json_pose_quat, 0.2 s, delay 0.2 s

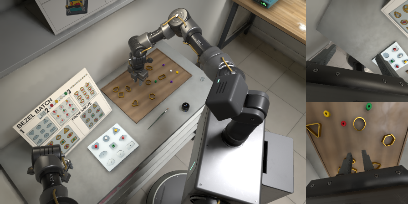R 490 -457 69, 0 1 -100, -93 37 0, 27. L 602 193 190, 0 0 -100, 0 -100 0, 110. Base. Camera 223 358 1267, 11 -51 -86, -96 -27 4
{"right": {"position": [0.490, -0.457, 0.069], "rotation": [0.001, -0.560, 0.829, 0.003], "gripper": 0.027}, "left": {"position": [0.602, 0.193, 0.190], "rotation": [0.000, 1.000, 0.000, 0.000], "gripper": 0.110}, "base": [0.000, 0.000, 0.000]}

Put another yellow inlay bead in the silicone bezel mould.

{"right": {"position": [0.498, -0.564, 0.060], "rotation": [0.001, -0.559, 0.829, 0.000]}, "left": {"position": [0.603, 0.193, 0.190]}}
